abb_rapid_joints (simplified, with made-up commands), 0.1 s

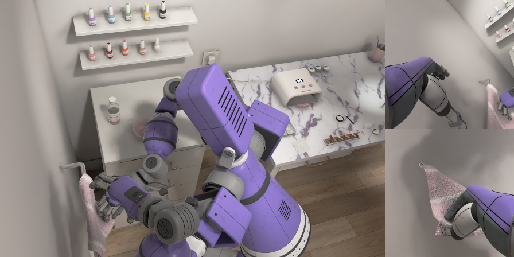R joints 125 1 -101 113 -160 46 -92, 378 282 934, 15 48 -87, 43 76 49, 15, tips 16 32 124, 21 60 126, 4 65 125, -13 63 123. L joints 154 86 -35 119 -73 108 -159, 285 347 1268, 45 6 -89, -87 28 -42, 96, tips 15 12 123, 21 -106 124, 4 -106 125, -13 -107 122. Torso joints 336. Camera 16 651 2078, 21 -58 -79, -88 -46 11
T_ROB_R: MoveAbsJ [125.0,1.1,-101.2,112.9,-160.4,45.7,-91.6], v10, fine, tool0;
T_ROB_R: g_MoveTo 15.5;
T_ROB_R: Set_thumb [15.9,32.0,124.1];
T_ROB_R: Set_index [21.4,60.5,125.7];
T_ROB_R: Set_middle [3.8,64.5,125.3];
T_ROB_R: Set_ring [-12.7,63.0,122.6];
T_ROB_L: MoveAbsJ [153.7,86.4,-34.6,119.1,-73.4,108.0,-159.0], v10, fine, tool0;
T_ROB_L: g_MoveTo 96.0;
T_ROB_L: Set_thumb [15.1,12.0,123.1];
T_ROB_L: Set_index [21.1,-105.7,124.2];
T_ROB_L: Set_middle [4.0,-106.2,125.3];
T_ROB_L: Set_ring [-12.5,-106.9,121.5];
Set_torso [336.3];

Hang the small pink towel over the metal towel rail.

T_ROB_R: MoveAbsJ [124.9,1.3,-101.2,113.2,-160.6,45.8,-91.6], v20, fine, tool0;
T_ROB_R: g_MoveTo 35.2;
T_ROB_R: Set_thumb [14.7,21.4,124.0];
T_ROB_R: Set_index [20.5,72.2,124.8];
T_ROB_R: Set_middle [4.0,71.1,125.2];
T_ROB_R: Set_ring [-12.7,69.4,121.4];
